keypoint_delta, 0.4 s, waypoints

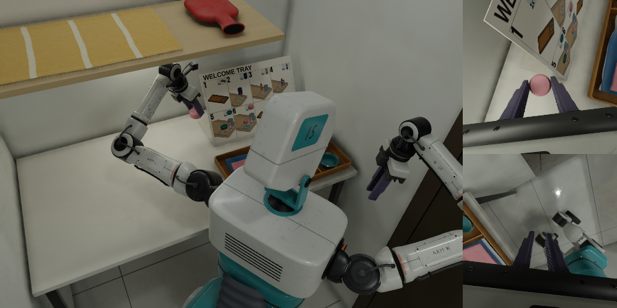R 466 888 780, -15 99 2, -12 0 -99, 25. L -112 927 1231, 28 89 35, 76 1 -65, 48. Base. Camera 1085, 2 69 73, 100 -3 0

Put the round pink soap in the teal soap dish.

R500500500 L579500389498501484528502485 B500500500
